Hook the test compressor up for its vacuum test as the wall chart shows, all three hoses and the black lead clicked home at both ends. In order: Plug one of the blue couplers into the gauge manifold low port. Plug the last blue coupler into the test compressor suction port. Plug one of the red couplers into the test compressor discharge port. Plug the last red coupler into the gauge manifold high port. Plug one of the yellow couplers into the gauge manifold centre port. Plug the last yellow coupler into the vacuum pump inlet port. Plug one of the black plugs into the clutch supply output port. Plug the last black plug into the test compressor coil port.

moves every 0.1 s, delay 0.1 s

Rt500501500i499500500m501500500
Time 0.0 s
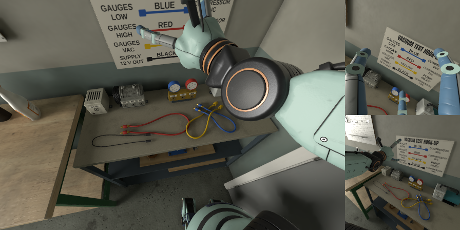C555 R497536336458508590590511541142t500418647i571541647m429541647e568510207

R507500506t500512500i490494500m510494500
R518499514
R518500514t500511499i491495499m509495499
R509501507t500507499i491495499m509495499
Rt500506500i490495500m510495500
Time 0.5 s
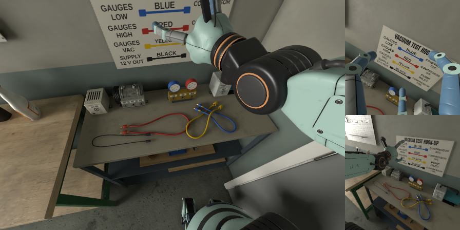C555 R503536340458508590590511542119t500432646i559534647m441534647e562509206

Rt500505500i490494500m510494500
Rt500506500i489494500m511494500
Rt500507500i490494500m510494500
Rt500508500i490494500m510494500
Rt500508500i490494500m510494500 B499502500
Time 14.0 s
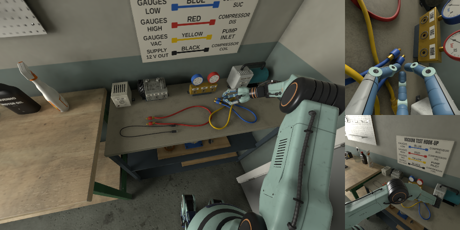C555 R580659393434564539517462591005t500489645i509505644m491505644e586567307

R497508502t500510495i488493493m512493493
R497507502t500509495i488493493m512493493
R499505503t500503499i496498498m504498498
R501505505
R503504509t500501500i498499499m502499499
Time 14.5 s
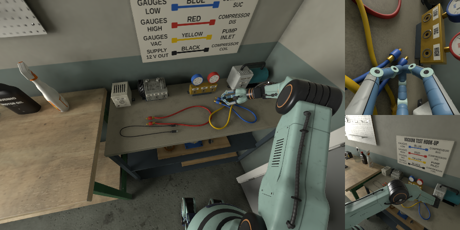C555 R579661395434564539517462591000t500493644i506504644m494504644e586570309

R504504513t500505497i491495494m509495494
R504503512t500507496i488493492m512493492
R503502509i489493493m511493493
R502500505t500501500i497498499m503498499
Rt500494503i506503503m494503503
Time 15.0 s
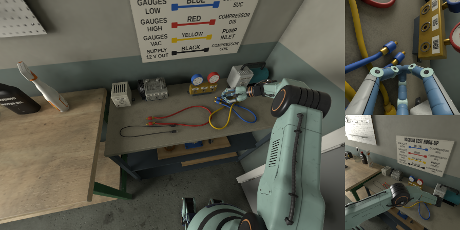C555 R581662400434564539517462591000t500493644i506503643m494503643e587576310

Rt500497501i502501501m498501501
Rt500496501i504502502m496502502
Rt500502499i497498499m503498499
Rt500505498i495497497m505497497
R502498498t500501499i498499498m502499498
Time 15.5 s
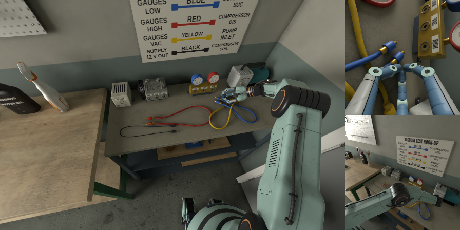C555 R581662400434564539517462591001t500491645i507504645m493504645e587576310

R504495496t500493501i506504501m494504501
R508492492500499500500t500488502i511507503m489507503
R511489488
R512486486
R512486487
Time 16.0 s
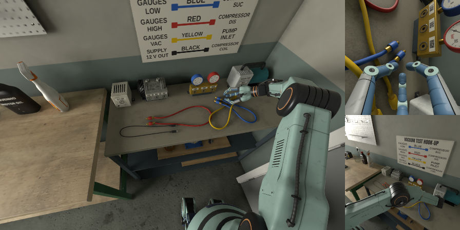C555 R585657395434564539516461591023t500480646i517510647m483510647e589570307

R509490490
R506494494
hold
R501499499
hold
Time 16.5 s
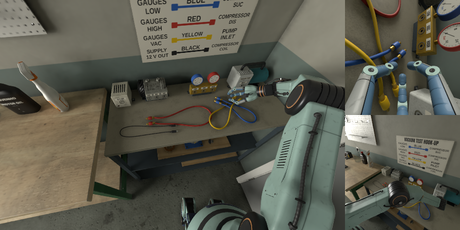C555 R588654392434564539516462591025t500479647i518510647m482510647e590567305

hold
R497502501501500501500t500505500i495497500m505497500
R493504502501500502500
R489505503502500503500t500505500
R486506504503499504500t500505500i495497500m505497500
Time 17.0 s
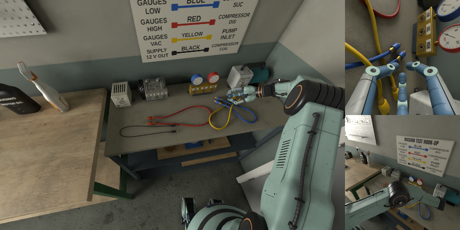C555 R585655393432562540517460590016t500484647i514508647m486508647e590568306

R486507504502499504500t500501500i498499499m502499499
R487508504502500504500t500507497i490494495m510494495
R490507504502500503500t500501500i498499499m502499499
R493507503t500507497i491495496m509495496
R496508502t500511494i486492491m514492491
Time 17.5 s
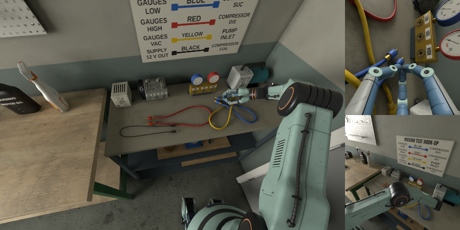C555 R579659395428556541519458589002t500489645i507504645m493504645e588572308

R497508501t500514492i483490488m517490488
R498507502t500498501i501501501m499501501
R499505503t500498501i500501501m500501501
R502504506i501501501m499501501
R505503510t500503499i495498497m504497498
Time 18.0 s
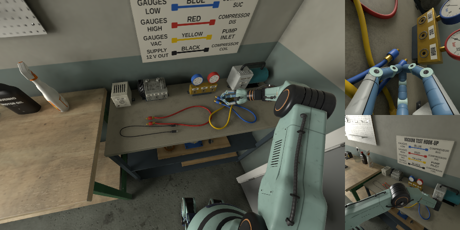C555 R579662396428556541519458589001t500490645i508504645m494505645e588576309

R507502512t500505498i493497496m506496496
R507502513m506496496
R506502511m505496497
R505502508t500503498i495498497
Rt500503499i496498498m504496498
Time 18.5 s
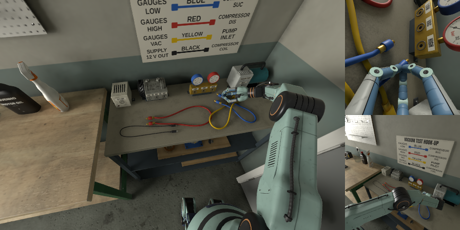C555 R582662402428556541518459589000t500490645i506503644m494505645e590584310

R501502502m503496498
Rm504496498
Ri496499498m503497498
Rt500502499i497499499m502497499
R500500500t500501499i498500499m501498499
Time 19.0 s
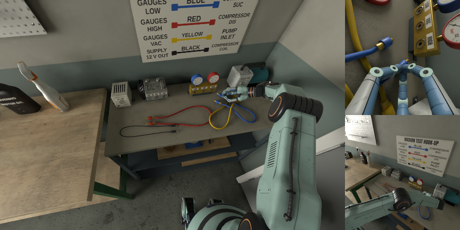C555 R582662402428556541519458589001t500490645i507503645m494505645e590584310

hold
R500501501
hold
R500500500
hold
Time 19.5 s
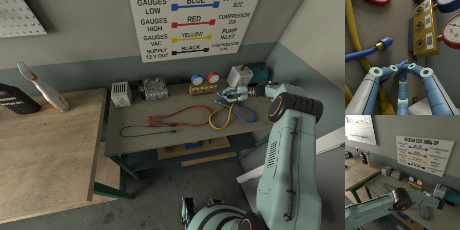C555 R582661402428556541519458589001t500490645i507503645m494505645e590584310

hold
hold
hold
R500502500t500501500i499500499m501499499
R500503500t500497501i503503501m497501501
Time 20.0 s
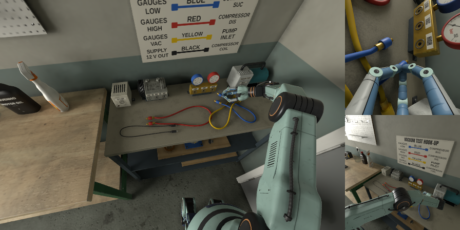C555 R582661402428556541519458589001t500490645i507503645m494505645e590584310

R500504501t500493502i507505502m492503502
R500504501500501501500t500492502i507505502m491504502
R499504500t500492502m491504502
R500504500t500493502
R500505501t500493502m498501500
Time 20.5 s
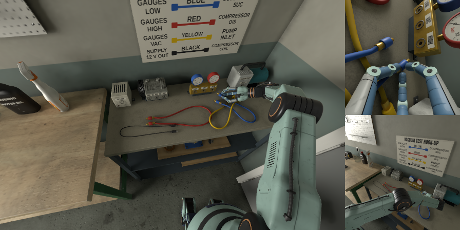C555 R582662402428555542520458589017t500484646i514508647m485509647e590585310

R500505501
Rt500498501m501500500
R500502500t500503501i495497500m504498500
Rt500504500
Rt500505500m504497500
